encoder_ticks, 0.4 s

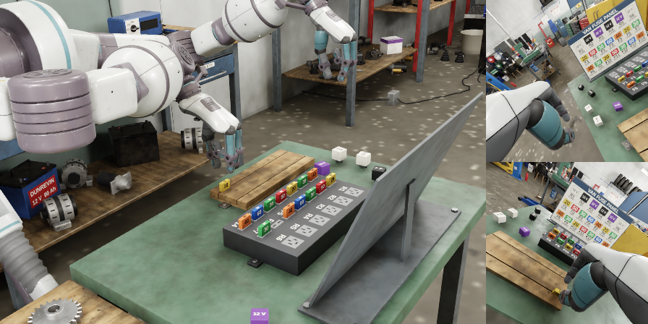R joints 124 -11 -95 104 58 -101 116, 513 347 87, 1 0 -100, 100 -4 1, 8, tips 22 38 153, 23 78 155, 9 54 93. L joints 27 75 34 94 80 -83 -6, 603 719 218, 0 -1 -100, -100 5 0, 8, tips 21 -38 153, 24 -78 155, 9 -55 92. Torso joints 384. Base. Camera 1252 -545 620, -55 72 -42, 81 59 -5
3460,1921,963,3226,2709,904,3363,8,22,38,153,23,78,155,9,54,93,2355,2900,2434,3120,2956,1105,1975,8,21,-38,153,24,-78,155,9,-55,92,384,0,0,2048

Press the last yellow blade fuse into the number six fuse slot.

3457,1911,959,3220,2706,898,3370,7,22,38,153,24,77,154,9,54,93,2356,2901,2433,3114,2956,1108,1970,7,21,-38,152,23,-78,155,9,-54,92,384,0,0,2048
